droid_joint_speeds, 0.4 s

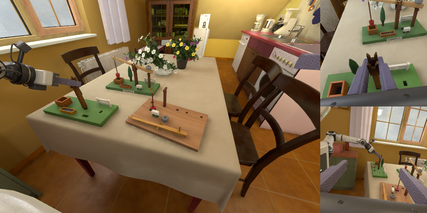R joints 48 35 2 113 -58 83 -21, 375 -113 356, -1 100 -7, 100 1 -1, 128. L joints 59 115 -61 107 -80 31 3, 466 601 165, 82 9 -57, 12 -99 0, 22. Torso joints 194. Base. Camera 150 35 418, 73 32 -60, 40 -92 0

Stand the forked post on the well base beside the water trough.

[0.00, 0.00, 0.00, 0.00, 0.00, 0.00, 0.00, 0.00, -0.02, -0.01, -0.06, 0.01, -0.03, -0.07, 0.02, 1.00, 0.000, 0.000, 0.000, 0.000]
